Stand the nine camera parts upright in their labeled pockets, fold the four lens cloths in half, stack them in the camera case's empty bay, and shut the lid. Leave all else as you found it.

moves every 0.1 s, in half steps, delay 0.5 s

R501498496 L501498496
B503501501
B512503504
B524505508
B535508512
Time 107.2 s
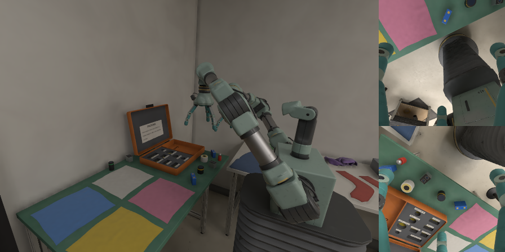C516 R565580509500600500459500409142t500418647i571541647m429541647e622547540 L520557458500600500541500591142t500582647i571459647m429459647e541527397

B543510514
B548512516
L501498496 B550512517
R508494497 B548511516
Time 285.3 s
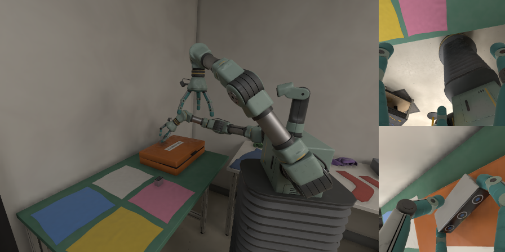C516 R450615569430571500571570499072t500496644i556531648m444531649e560588550 L511539446500600500516500599142t500582647i571459647m429459647e548509392

Re491494483
R511498497501502499500
hold
hold
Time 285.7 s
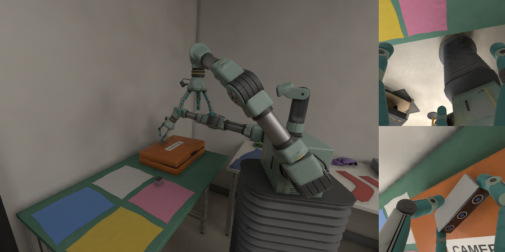C516 R450615569443582500582557499072t500496644i556531648m444531649e547574536 L511539446500600500516500599142t500582647i571459647m429459647e548509392

hold
hold
hold
R512496492e511516524
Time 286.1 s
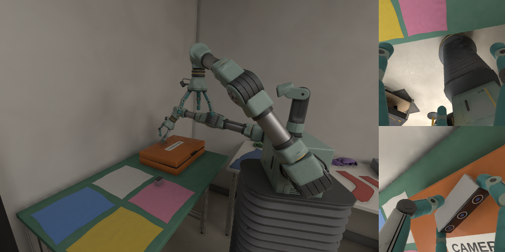C516 R451615569444583500583556499072t500496644i556531648m444531649e544571530 L511539446500600500516500599142t500582647i571459647m429459647e548509392

R515496487500498497500
R523494481501496493500
R529494472501492490500
R537494463502490486500
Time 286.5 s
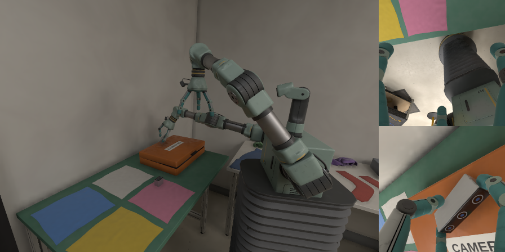C516 R451616569445583501583555499072t500496644i556531648m444530649e544571530 L511539446500600500516500599142t500582647i571459647m429459647e548509392

R541494453502488483500
R549494445504486479500
R555494439503484476500
R559492434503482473500
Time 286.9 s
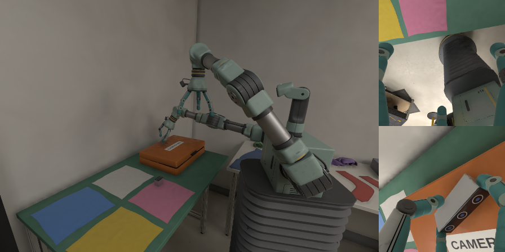C516 R452615567447585500585553500072t500496644i556531648m444530649e546573535 L511539446500600500516500599142t500582647i571459647m429459647e548509392

R559492431505480472500
R556492432505480472500
R554494427505480472500
R553494426506480473500
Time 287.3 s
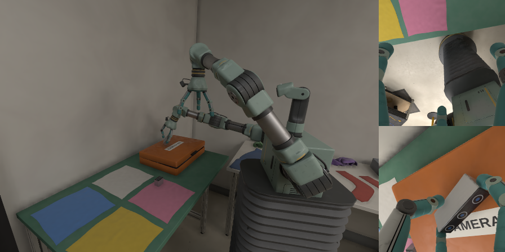C516 R458615562454589498589546506072t500496644i556531648m444530649e552575542 L511539446500600500516500599142t500582647i571459647m429459647e548509392

R553494423506478473500
R551496419508476474500
R549498415508476477500
R546500409509476478500
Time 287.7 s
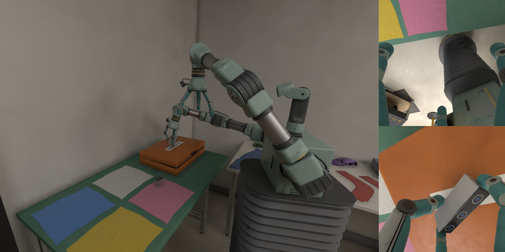C516 R468615549471596497594529518072t500496644i556531648m444530649e555574545 L511539446500600500516500599142t500582647i571459647m429459647e548509392

R545502408511476480500
R541502407509474481500
R538502407511474483500
R536502405511474483500
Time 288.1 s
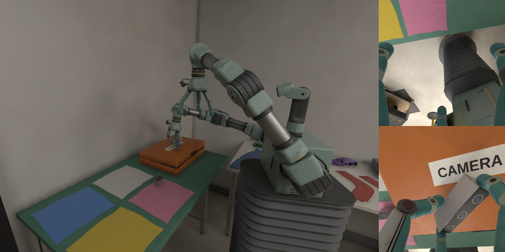C516 R477615537486599498594514531072t500496644i556531648m444530649e555571545 L511539446500600500516500599142t500582647i571459647m429459647e548509392

R536502405511474483500
R538502404509474484500
R538504407509474484500
R538504407511474485500
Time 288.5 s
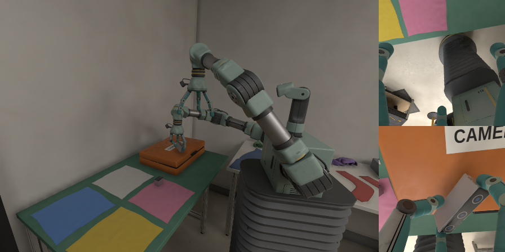C516 R484616522497600502589501545072t500496644i556531648m444530649e553568542 L511539446500600500516500599142t500582647i571459647m429459647e548509392

R536504405512474484500
R538502404512474484500
R538504404511474483500
R538510407509474484500
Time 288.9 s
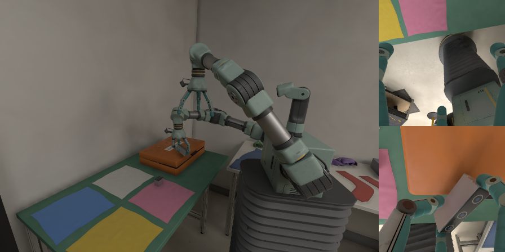C516 R490617506506599509581490558072t500496644i556531648m444530649e548566536 L511539446500600500516500599142t500582647i571459647m429459647e548509392

R534522411509476484500
R526544428508480488500
R518566446507484490500
R510584466504490496500e478562465
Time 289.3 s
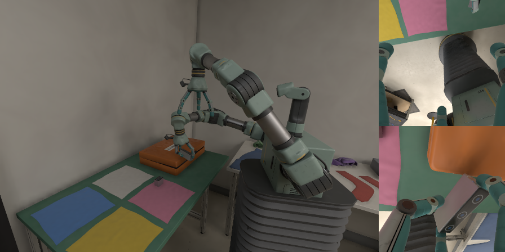C516 R495618493512598516572480567072t500496644i556531648m444530649e543563527 L511539446500600500516500599142t500582647i571459647m429459647e548509393

R508590477503492497500e484570477
R507584484e487570482
R504574487503496500500
R502558489503496500500
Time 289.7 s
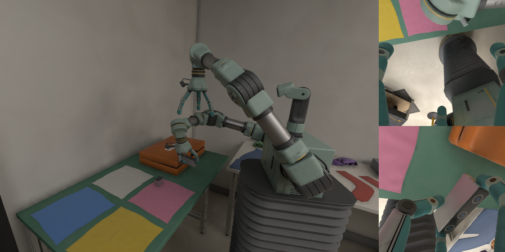C516 R501622478518596524559470575072t500496644i556531648m444530649e538563516 L511539446500600500516500599142t500582647i571459647m429459647e548509393

R503546491
R503530494
R503518494
hold
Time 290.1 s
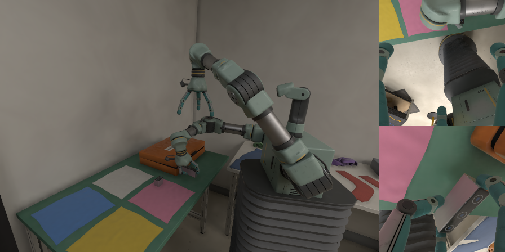C516 R502638473519594527554467578072t500496644i556531648m444530649e535573512 L511539446500600500516500599142t500582647i571459647m429459647e548509393

hold
hold
hold
hold
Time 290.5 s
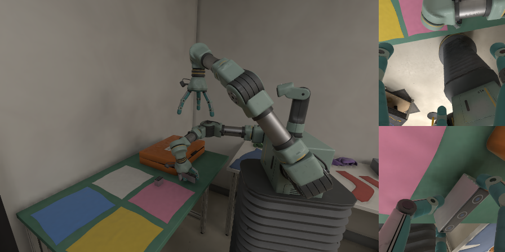C516 R502646472519594528552466578072t500496644i556531648m444530649e534580510 L511539446500600500516500599142t500582647i571459647m429459647e548509393

hold
R501498501
hold
hold
R501498501
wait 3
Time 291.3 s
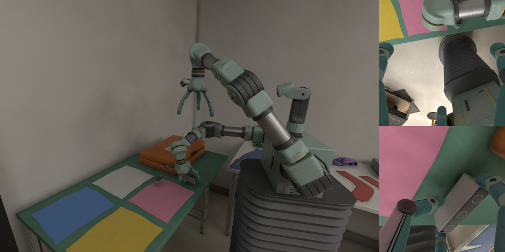C516 R502647472519594528553466578072t500496644i556531648m444530649e534581510 L511539446500600500516500599142t500582647i571459647m429459647e548509393

hold
R504498498
R504500498
R503504500
R501506499
R501506499
R501504499
R503504500
hold
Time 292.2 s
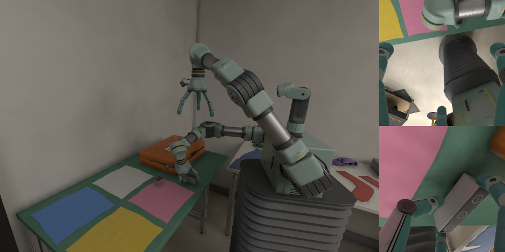C516 R502648472519594528553466578072t500496644i556531648m444530649e534581510 L511539446500600500516500599142t500582647i571459647m429459647e548509393

R503502500
hold
hold
hold
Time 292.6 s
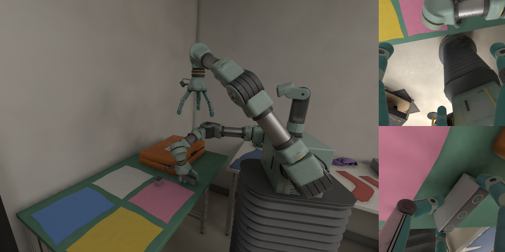C516 R502649472519594528553466578072t500496644i556531648m444530649e534582510 L511539446500600500516500599142t500582647i571459647m429459647e548509393

hold
Ri505503500m495503500
hold
Ri505503500m495503500
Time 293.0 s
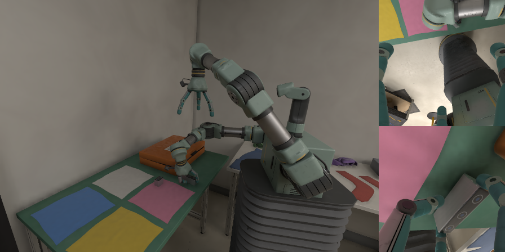C516 R502650472519594528553466578072t500496644i556531648m444530649e534582510 L511539446500600500516500599142t500582647i571459647m429459647e548509393

Ri506504499m494504499
Rm495504498
Rm497503498
Ri501502499m499502499
Ri500501499
hold
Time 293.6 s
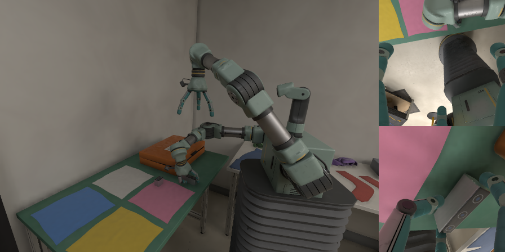C516 R502650472519594528552466578079t500496644i561533649m440533649e534582510 L511539446500600500516500599142t500582647i571459647m429459647e548509393

hold
R503490497
R503480497
R503464497
R503452500
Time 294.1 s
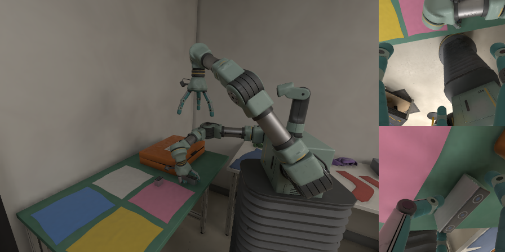C516 R502650472519594528552466578086t500496644i565537647m435537647e534582510 L511539446500600500516500599142t500582647i571459647m429459647e548509393

R504438507500504503500
R509430517497510506500
R515436531496520510500
R521448542492530514500
R524464550492536517500e531504575
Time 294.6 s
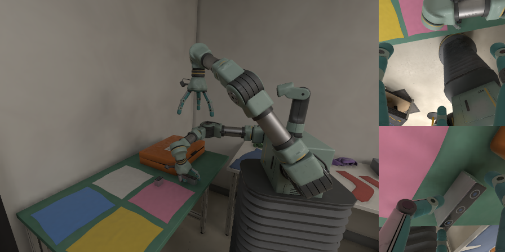C516 R502646472519594528552466578086t500496644i565537647m435537647e534581510 L511539446500600500516500599142t500582647i571459647m429459647e548509393

R524472553491538519500e537516581
R524478553492538517500
R526478551492536517500
R526476551491536519500
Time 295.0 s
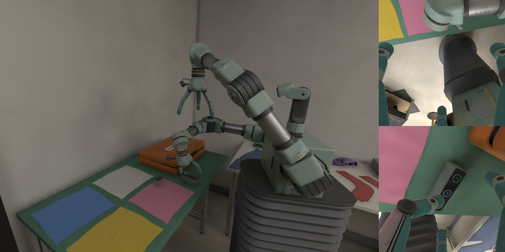C516 R503636475517595525559469575086t500496644i565537647m435537647e536574514 L511539446500600500516500599142t500582647i571459647m429459647e548509393

R526476551491536519500
R526478551491538519500
R526478549492536517500
R523480546492534517500
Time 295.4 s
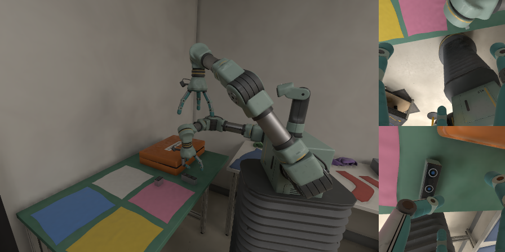C516 R507632484511598517577480561086t500496644i565537647m435537647e542575528 L511539446500600500516500599142t500582647i571459647m429459647e548509393

R521482542492530514500
R520484535493526513500
R517484529495522512500
R513488521497518509500
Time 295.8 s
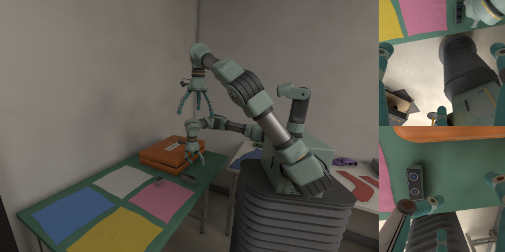C516 R511628492503599510590493544086t500496644i565537647m435537647e550577540 L511539446500600500516500599142t500582647i571459647m429459647e548509393

R510490515497514506500
R507494510
R504494504499504501500
hold
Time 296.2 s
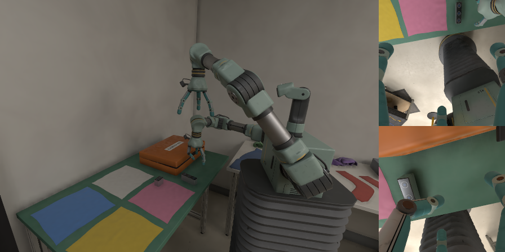C516 R514626499496600505596503528086t500496644i565537647m435537647e559579549 L511539446500600500516500599142t500582647i571459647m429459647e548509393

hold
hold
hold
Rt500490501i495498500m504498500
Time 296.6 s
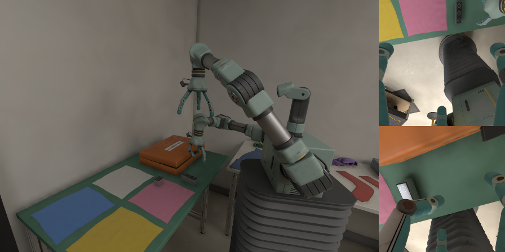C516 R515624502493600504598506520086t500496644i565537647m435537647e563580553 L511539446500600500516500599142t500582647i571459647m429459647e548509393

Rt500493499i486492503m514492503
Rt500486504i486492503m514492503
Rt500481506i486492502m514492502
Rt500481505i486492501m514492501
Rt500480503i486492500m514492500
Rt500480502i486492499m514492499
Rt500480501i486492498m514492498
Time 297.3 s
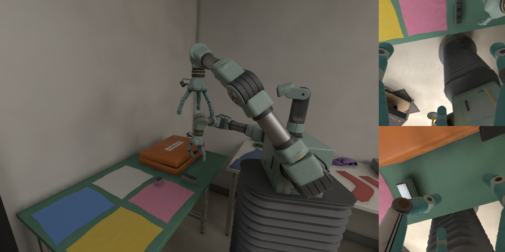C516 R515624503493600504598506520083t500489645i559534648m440534648e563580553 L511539446500600500516500599142t500582647i571459647m429459647e548509393

Rt500480499i487492497m513492497
Rt500480498i488493498m512493498
Rt500480497
Rt500480495
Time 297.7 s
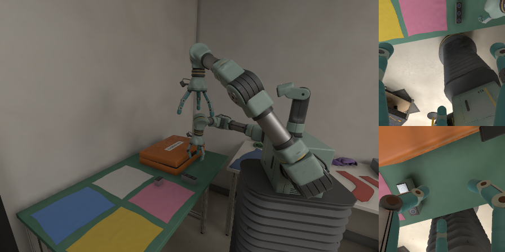C516 R515624503493600504598506520072t500470650i544525650m456525650e563580553 L511539446500600500516500599142t500582647i571459647m429459647e548509393

Rt500483495
Rt500487496
Rt500492498
R503498497t500494498
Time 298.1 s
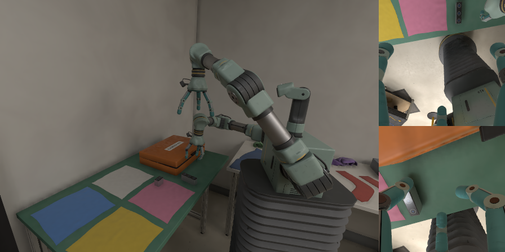C516 R515624503493600504598506520063t500441651i526515647m474515647e563580553 L511539446500600500516500599142t500582647i571459647m429459647e548509393

R501498496t500494498
Rt500494498
Rt500494498
Rt500494498
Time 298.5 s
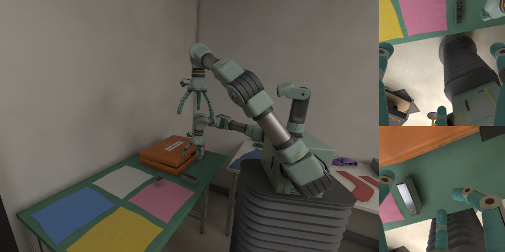C516 R515624503493600504598506520072t500418645i522512647m478512647e563580553 L511539446500600500516500599142t500582647i571459647m429459647e548509393

Rt500493497
Rt500494497
Rt500498498
R503498500501502501500
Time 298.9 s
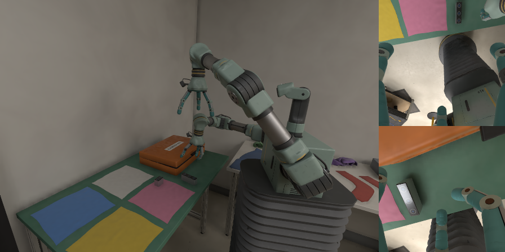C516 R515624502493600504598506520076t500411643i522512647m478512647e563580553 L511539446500600500516500599142t500582647i571459647m429459647e548509393

R504498504502504504500t500501500
R509500511502508507500t500499500
R511500518500512511500t500498499
R512502525500516514500
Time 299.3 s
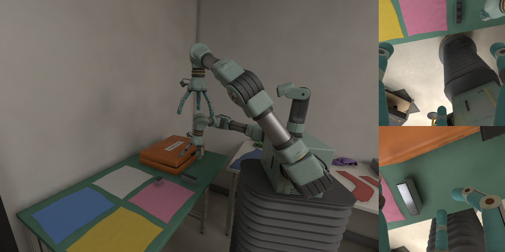C516 R515624502493600504598506520083t500402639i522512647m478512647e563580553 L511539446500600500516500599142t500582647i571459647m429459647e548509393

R515502531501520517500t500501500
R518504536501524520500t500501500
R520506543501528523500t500499500
R521506547502532527500e556530533
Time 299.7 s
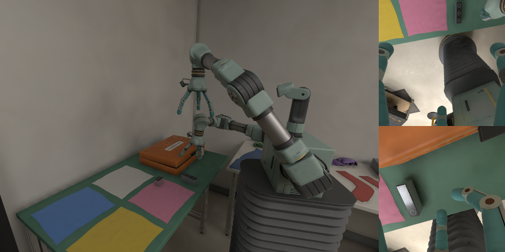C516 R515625503491599505598508518083t500401638i522512647m478512647e564580554 L511539446500600500516500599142t500582647i571459647m429459647e548509393

R522508550501532528500e562528533
R524508550501534528500t500501501e563526532
R523508552501534528500
R523508549502532527500
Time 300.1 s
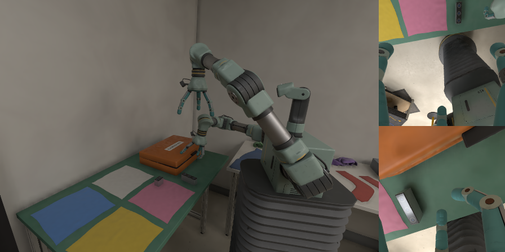C516 R517626508483598507598517507083t500401638i522512647m478512647e570582558 L511539446500600500516500599142t500582647i571459647m429459647e548509393

R522506550502532527500t500502501
R522510550502532527500
R520516552502534527500t500500499
R514526546502530524500t500498499e553500517
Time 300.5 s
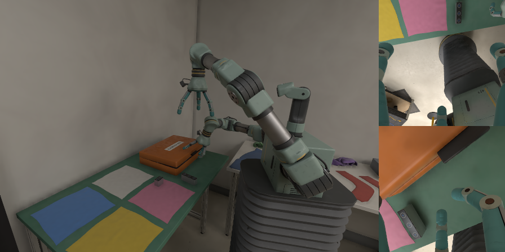C516 R520627517469594512594532489084t500400638i522512647m478512647e580587564 L511539446500600500516500599142t500582647i571459647m429459647e547509392

R504538537502522518500e536474514
R497546527502514513500e520460511
R493546516t500502501e504464504
R492538509e499480501
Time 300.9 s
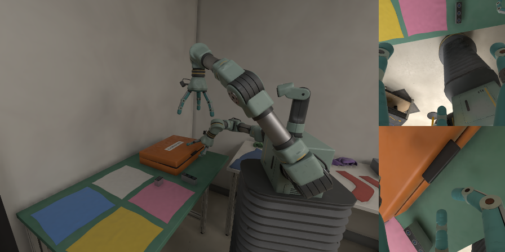C516 R523629526457588520584547472082t500402639i522512647m478512647e591589569 L511539446500600500516500599142t500582647i571459647m429459647e548509393

R493528504t500501500e494484500
R496518502t500498499e493490499
R500508500
hold
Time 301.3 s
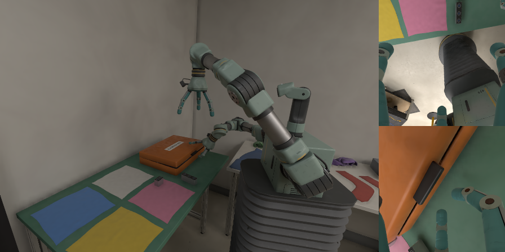C516 R524635534450582527573557461084t500400638i522512647m478512647e598586571 L511539446500600500516500599142t500582647i571459647m429459647e548510393

Rt500502501
hold
Rt500501500
Rt500498499
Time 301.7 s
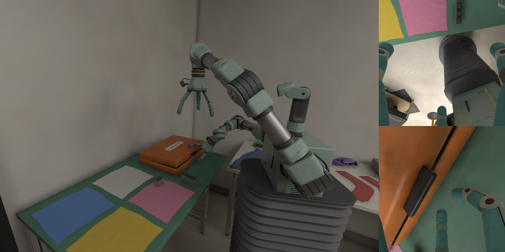C516 R523640535450582528572557460083t500402639i522512647m478512647e598583571 L511539446500600500516500599142t500582647i571459647m429459647e547509392

R499498499
R496498499t500499500
R493498502t500502501
R489496503
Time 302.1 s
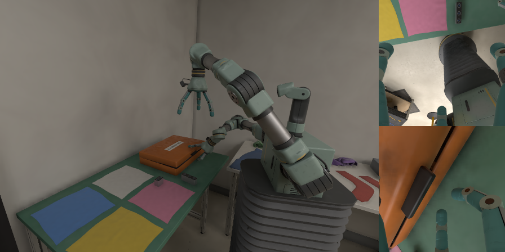C516 R523641536450582528572557461083t500402639i521512647m478512647e598583571 L511539446500600500516500599142t500582647i571459647m429459647e547509392

R485498508
R482498508t500499499
R481498509t500498499
R478498509t500498499
